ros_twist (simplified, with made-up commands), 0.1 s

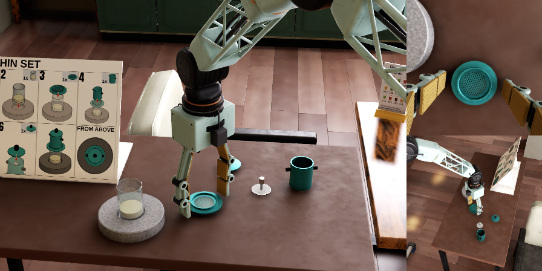R 801 587 27, 0 0 -100, 74 -67 0, 108. Camera -427 448 938, 85 10 -52, 11 -99 -1

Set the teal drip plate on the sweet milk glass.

twist: {linear: {x: 0.000, y: 0.000, z: 0.000}, angular: {x: 0.00, y: 0.00, z: 0.00}}
gripper: {position: 0.082}
